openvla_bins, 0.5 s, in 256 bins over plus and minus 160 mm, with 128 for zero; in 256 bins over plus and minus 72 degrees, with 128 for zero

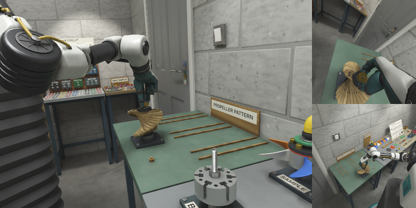R -47 -5 777, 6 97 22, 18 -22 96, 27, tips 15 25 124, 24 67 125, 6 67 126, -10 40 63, -21 39 57. Base. Camera 322, -7 -97 -22

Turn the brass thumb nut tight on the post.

129 128 128 135 221 149 32 127 129 128 128 128 128 128 128 128 128 128 124 128 129 126 128 128 128
